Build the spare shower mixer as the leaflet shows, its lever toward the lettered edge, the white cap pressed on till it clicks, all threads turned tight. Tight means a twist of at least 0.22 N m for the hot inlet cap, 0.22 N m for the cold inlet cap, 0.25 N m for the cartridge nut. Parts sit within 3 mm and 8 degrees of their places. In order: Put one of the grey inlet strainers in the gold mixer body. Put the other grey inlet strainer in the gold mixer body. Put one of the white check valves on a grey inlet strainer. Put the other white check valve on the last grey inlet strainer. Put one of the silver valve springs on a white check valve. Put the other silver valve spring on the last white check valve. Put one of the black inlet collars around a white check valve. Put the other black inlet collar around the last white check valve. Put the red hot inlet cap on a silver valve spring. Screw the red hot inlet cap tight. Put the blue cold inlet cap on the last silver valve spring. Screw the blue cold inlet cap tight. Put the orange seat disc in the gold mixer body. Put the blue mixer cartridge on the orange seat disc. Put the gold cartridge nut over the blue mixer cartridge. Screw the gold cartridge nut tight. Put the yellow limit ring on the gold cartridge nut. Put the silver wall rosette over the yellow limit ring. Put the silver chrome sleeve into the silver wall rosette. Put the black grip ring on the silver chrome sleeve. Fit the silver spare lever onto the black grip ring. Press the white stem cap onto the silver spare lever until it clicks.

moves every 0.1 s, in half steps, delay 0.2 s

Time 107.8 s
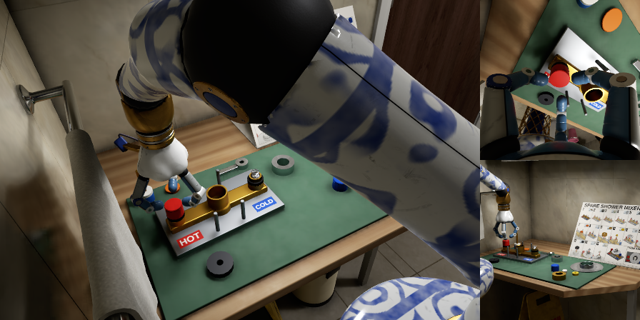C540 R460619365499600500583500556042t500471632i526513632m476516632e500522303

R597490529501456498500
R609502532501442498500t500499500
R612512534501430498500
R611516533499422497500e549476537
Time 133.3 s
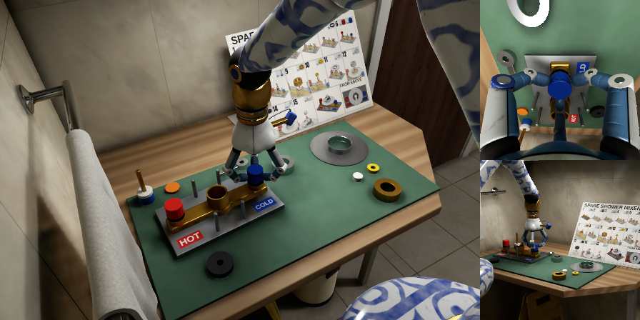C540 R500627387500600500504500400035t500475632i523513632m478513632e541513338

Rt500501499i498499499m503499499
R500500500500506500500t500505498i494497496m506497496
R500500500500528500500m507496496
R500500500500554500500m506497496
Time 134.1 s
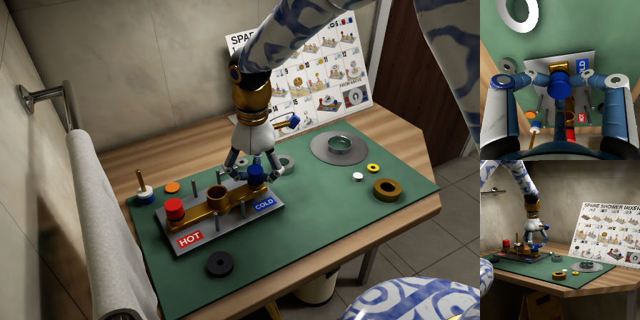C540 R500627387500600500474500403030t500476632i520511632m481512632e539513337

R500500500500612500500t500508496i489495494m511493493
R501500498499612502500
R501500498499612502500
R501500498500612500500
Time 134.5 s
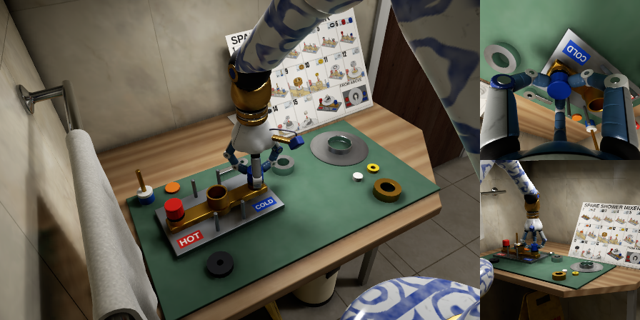C540 R500627387500600501411500454030t500476632i519510631m481511632e532512333

R499500497500612500500
R499500497499612502500e466506479
R500500496499612502500
R500500496500610500500
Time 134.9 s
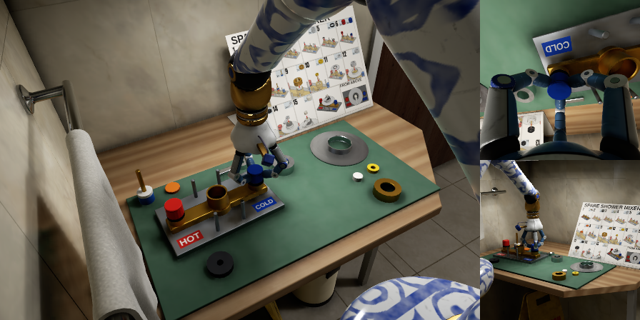C540 R500627387500600501403500526029t500476631i519511631m481511632e527513329

R500500496500610500500
R500500496499612502500m512492492
R500500496499612502500
R498500495500608500500
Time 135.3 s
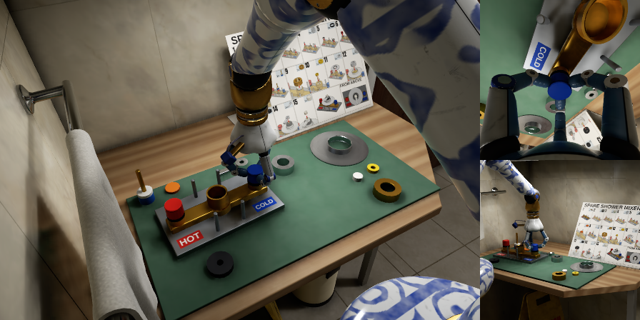C540 R500627387500600501464500593029t500477631i519511632m481512632e520515325

R498500495500588500500
R498500495500568500500e476512484
R497500496500558500500
R497500496500556500500i487495493m510490493
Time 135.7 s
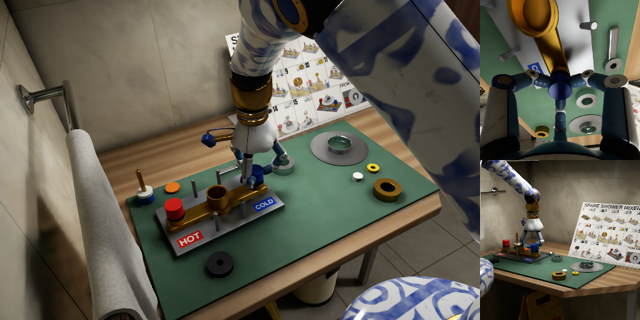C540 R500627387500600500539500592029t500477631i520511632m481512632e515517322

R497500496500554500500
R497502496500554500500
R497502496500556500500
R498500495500554500500i486498493m509488493
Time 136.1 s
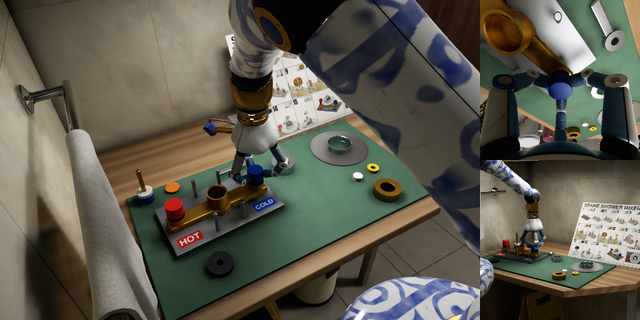C540 R500627387500600501574500568029t500478631i520510632m482513632e511519320

R498500495498540499500
R498502495498526499500
R500500500500500500500i484501492m507485492
hold
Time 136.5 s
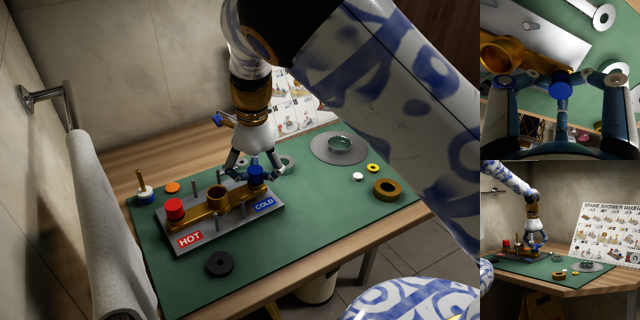C540 R500627387500600501592500539029t500478631i521508632m483515632e508521318

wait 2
Ri485502493m508485492
Ri486500493m509487492
R499500497500500500500t500503499i493499497m505494497
R499500497500498500500t500499500i500499500m501500500
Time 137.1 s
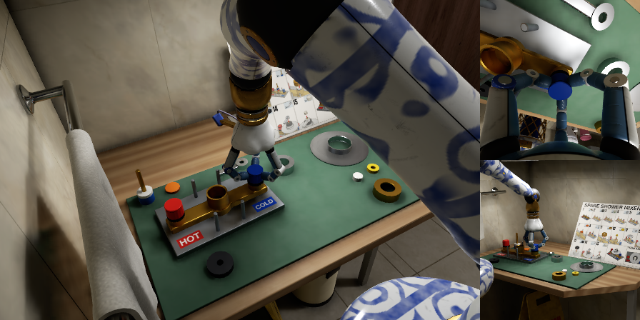C540 R500627387500600501593500537029t500478631i520509632m482514632e509521318

R499500497500496500500i501500500m499500500
R501500498500496500500t500498500i501501500m498500500
R501492498t500498500i501501500m497500500
R501480498500504500500t500496500i502502500m497501500
R497464501500506500500t500496501i504504500m495501500
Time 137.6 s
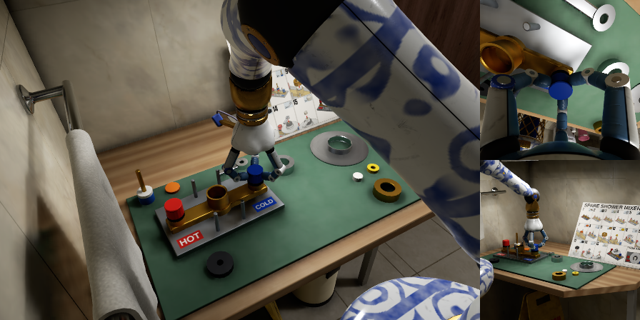C540 R500627387500600501592500540032t500476631i522510632m481516632e509520318

R493450501500502500500t500499501i501503500m498499500
R476452504500494500500t500496501i504504500m495500500
R454468507498486499500m496500500
R429488510498472499500t500496500i502502500
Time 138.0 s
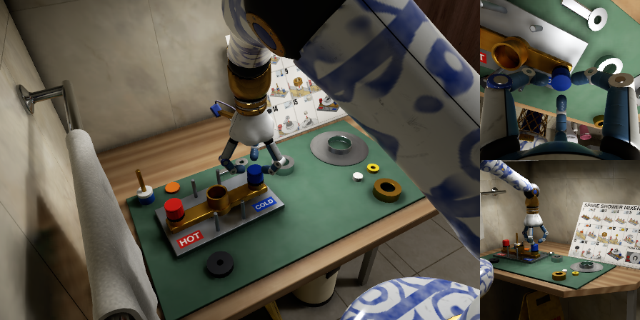C540 R499620387500600501593500537040t500472632i525513632m477516632e510517316

R410506512500458500500
R397520515500448500500
R395530516500440500500
R397538517499438502500
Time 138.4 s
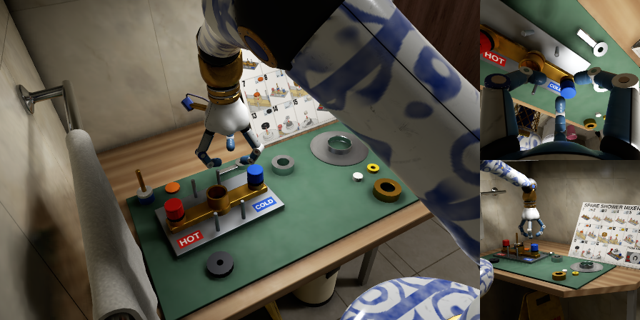C540 R488616389500600500586500551046t500469632i527516633m474516632e507521318

R397542515501442503500
R410548512501454503500
R426554511501470503500
R454550509501484503500
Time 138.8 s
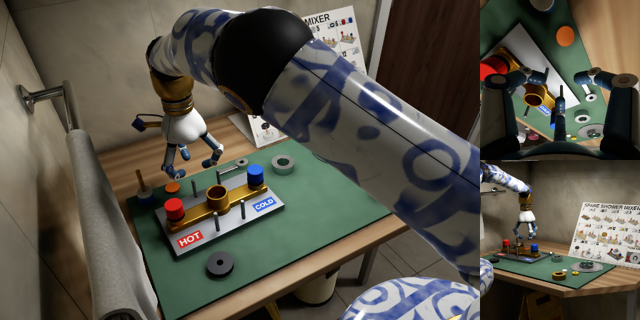C540 R463623393501600500552499585047t500469632i527516633m473516632e502537326

R478538505501492503500
R493524501
hold
hold
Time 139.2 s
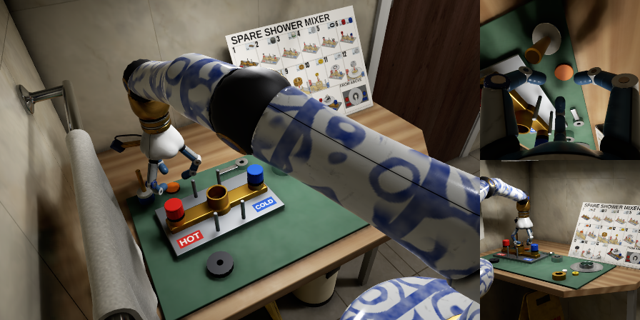C540 R452633394501600500539500592047t500469632i527516633m473516632e499552331

hold
R500506504
R498516508
R498526508
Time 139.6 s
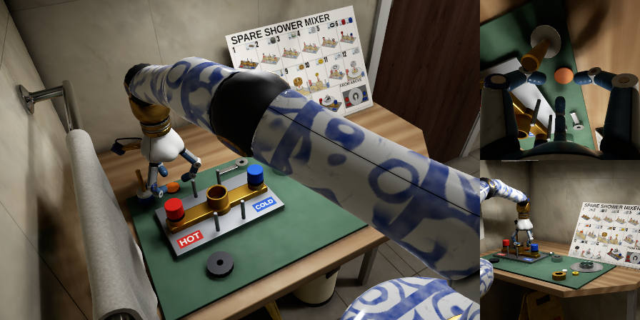C540 R452635394500600500538500592047t500469632i527516633m473516632e499552331

R499532506
R500528504
R501518503
R500506500499500502500
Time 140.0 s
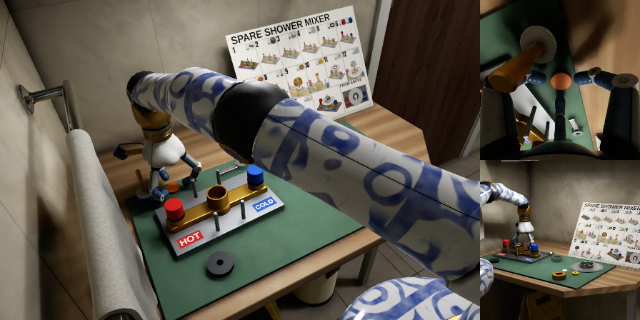C540 R451640396500600500538500593047t500469632i527516633m473516632e499557333

hold
R500502500
Rm499500501
hold
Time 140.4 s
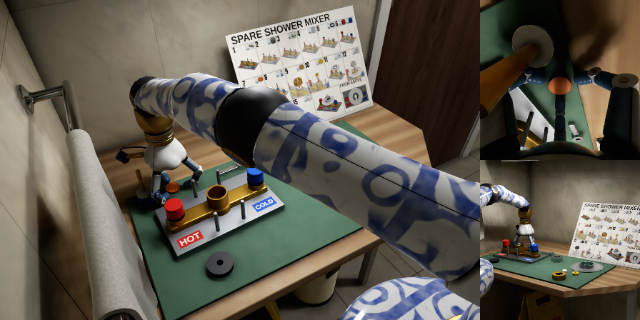C540 R451642396500600500538500593047t500469632i527516632m473516632e500558334

hold
R500500500t500502501i498499501m501499501
Rt500507500i493496500m507496500
Rt500502501i498499500m502498500
Rt500503499i495497498m505497498
Rt500504498i494496497m506497497
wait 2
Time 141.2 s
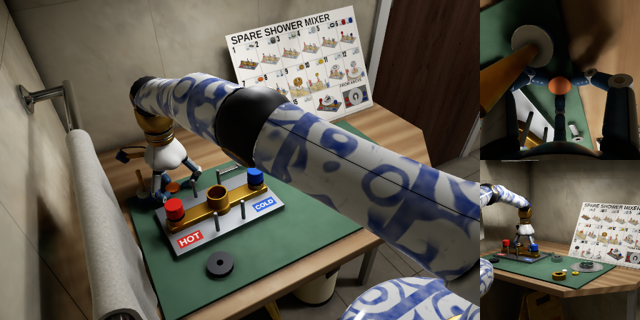C540 R451642396500600500538500593038t500473633i523514632m477513632e500559334

Ri497498500m502499500
hold
Ri497498499
Rm503498499
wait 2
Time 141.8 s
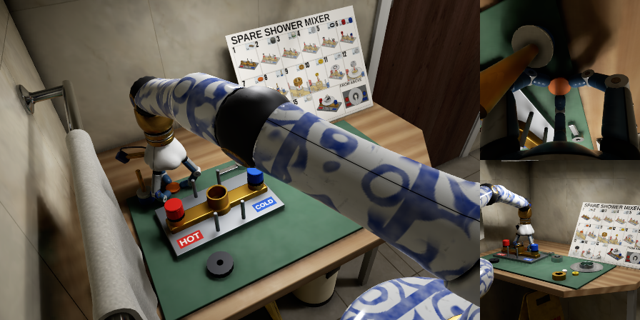C540 R451642396500600500538500593031t500475632i520512632m480512631e500559334

R501492498
R501480498t500503499
R504460497500494500500
R510444494500482500500t500501500i499499499m501499500
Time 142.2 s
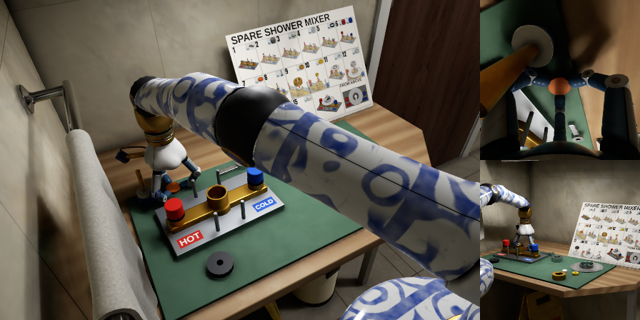C540 R451641396500600500538500592031t500475632i520511631m480511631e500558334

R523430484501462498500e502428468
R540426473501442498500i498498499
R559434460501424498500t500502499m502499498
R573450449500414500500i497498498m503498498
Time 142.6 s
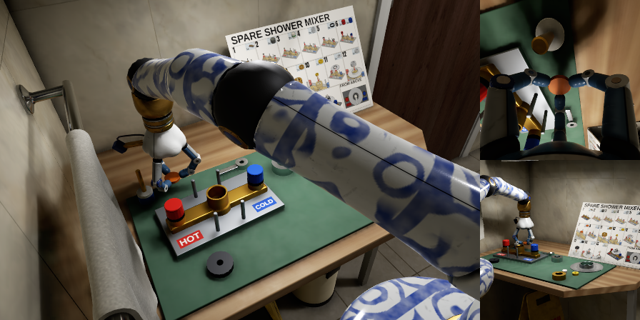C540 R454631394500600500524500597031t500475632i520512631m480511631e500547330

R578466444499416497500t500503499
R580480445499426497500t500505499i495497498m504498499
R566498454499448497500
R550512464499468497500
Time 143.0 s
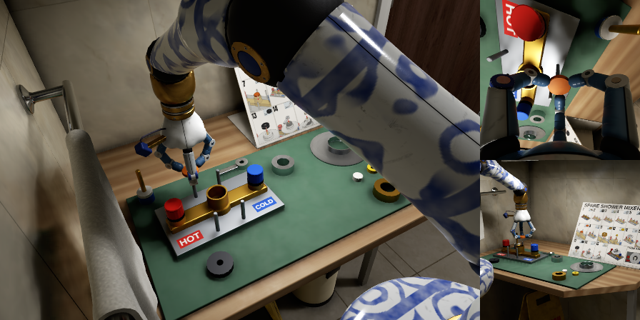C540 R468620384499600501466499594031t500475632i520511631m480511631e508523320

R529522481499484497500m504497498
R513524491t500504498i495496497m505497497
R505516498t500503499i496497498m504497498
R503506499498500499500t500502499i497497499
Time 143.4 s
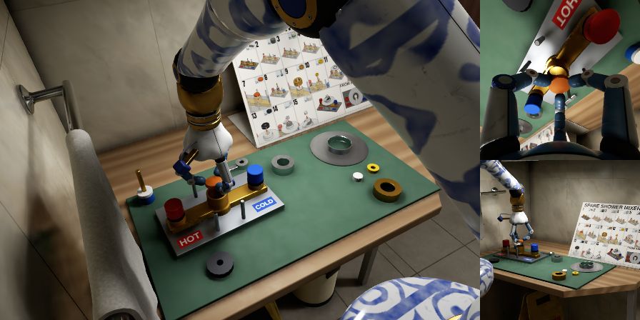C540 R479621376499600501441499581029t500477633i519511632m481511632e514514317

hold
Rm504498498
R500500500
R500504500
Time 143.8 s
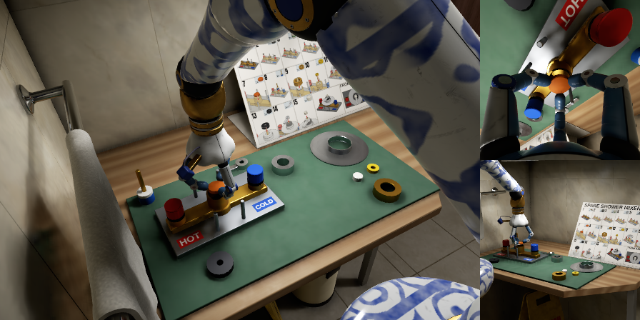C540 R480623376500600500441500581029t500476633i519511632m481511632e514515318

R499506502
R499508502
R500508500
R500508500
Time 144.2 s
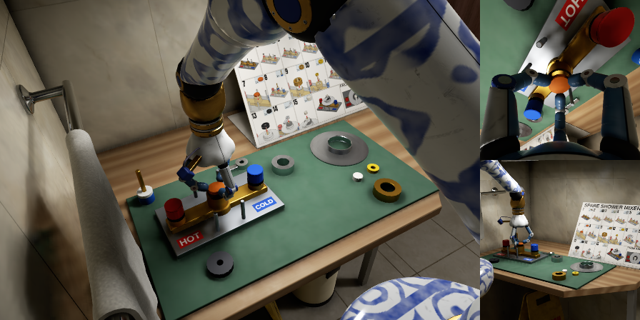C540 R480624376500600500441500581029t500476633i520511633m481511632e513516318

R500508500
R499508502
R500508500
hold
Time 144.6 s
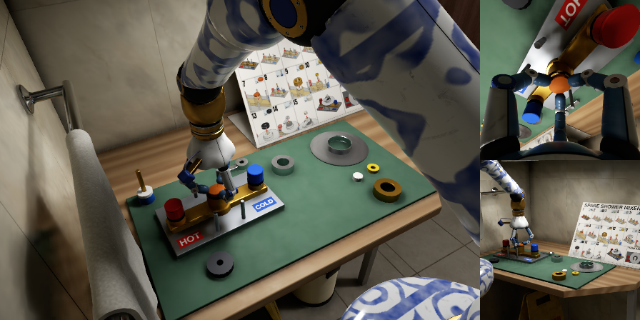C540 R480626376500600500441500581029t500476633i520511633m481511632e513517319

hold
R500502500500502500500i497498498m502498499
R500502500500504500500t500501500i499499500m501499500
R500502500500502500500t500499500i501500500m499500500
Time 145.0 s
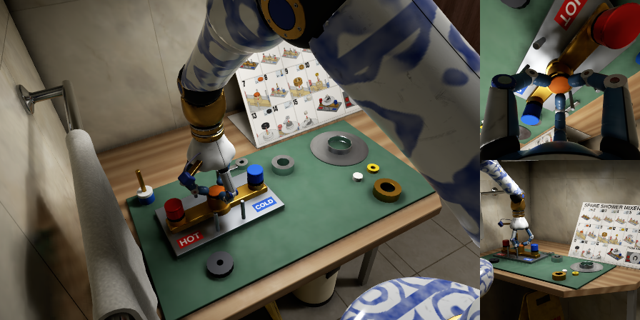C540 R480627376500600500441500581029t500476632i520511633m481511632e512517319

R500502500500498500500t500498500i501501500m499501500
Rt500497500i502501500m498501500
R500502500500498500500t500497500i503502500m497502500
Rt500494501i507504500m494503500
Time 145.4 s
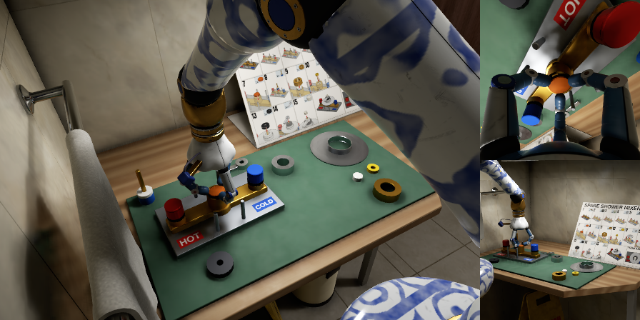C540 R480627376500600500442500581030t500476632i520511632m481511632e512517319

R500500500t500493502i507504501m493504501
Rt500494501i507504501m493504501
Rt500495501i503502501m497502501
R498492499t500501499i500501500m499500500
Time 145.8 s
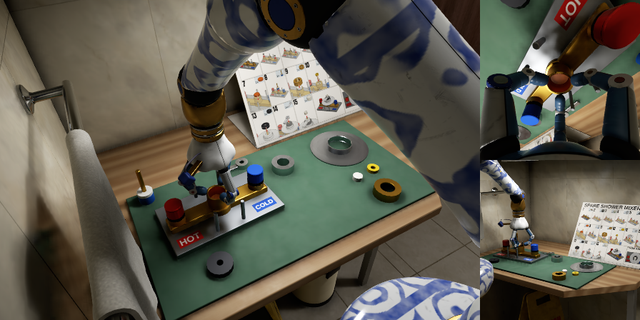C540 R480627376500600500441500581040t500471632i524514632m476514632e512517319

R496480500t500500499
R476470508502498501500t500502500i497498499m503498499
R447464517501494503500i500499500m501500500
R420464524502486505500e476528508
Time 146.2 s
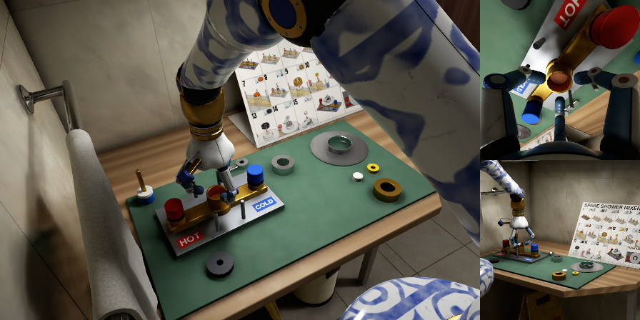C540 R479626376500600500441500581047t500468633i527516633m473516633e513516319

R401468530503480508500i501501500m499501500e470544517
R390470531502476510500
R389472533504476511500m499500500
R400480532504482511500
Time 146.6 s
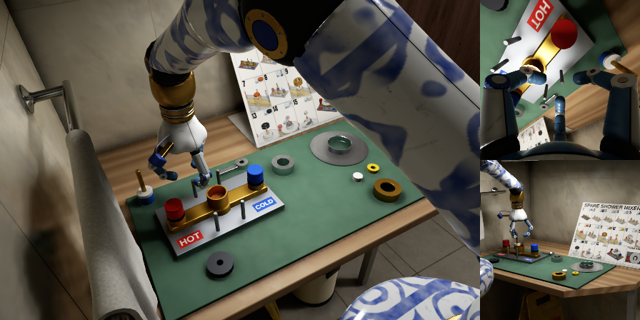C540 R466619380497600501435498576045t500469633i526515632m474515632e508522320

R419494525503488508500
R445508518502494505500
R472518509
R491516505
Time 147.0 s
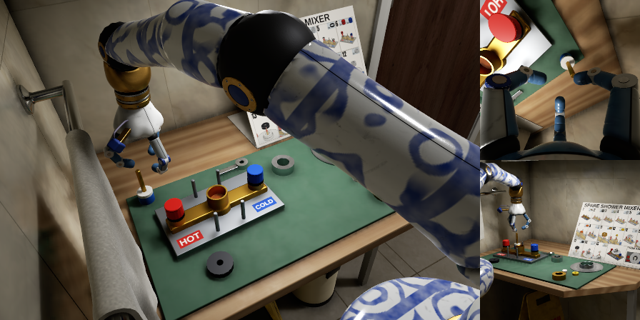C540 R444614387492600501425493566046t500469633i527516632m473515632e503539328

hold
hold
hold
R498508499t500499500
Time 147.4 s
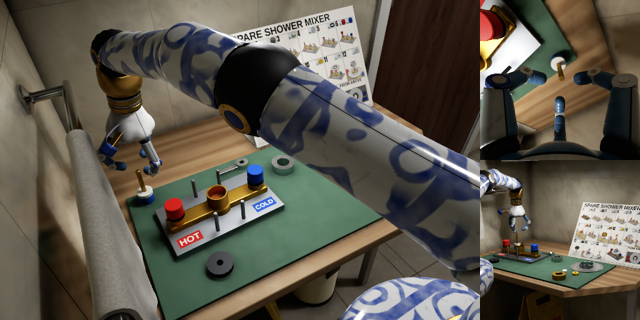C540 R438617389490599502424491564046t500469633i527516632m473515632e501544330

R498520499
R498536499499500497500
R497548496
R496556498501500498500
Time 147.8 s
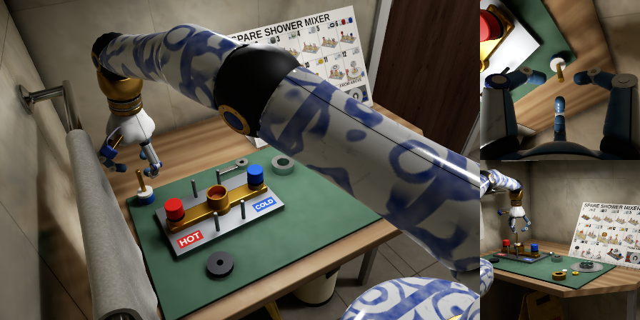C540 R438619388490599502424491564046t500469633i527516632m473515632e501545330

R496558498501500498500
R496552498504500497500
R498544499504500495500
R501530498504500495500
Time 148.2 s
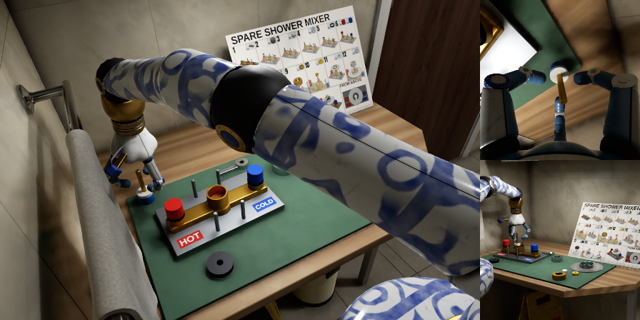C540 R437630388492600502424493564046t500468633i527516632m473515632e499552331

R500516500
R500506500
R500502500
hold
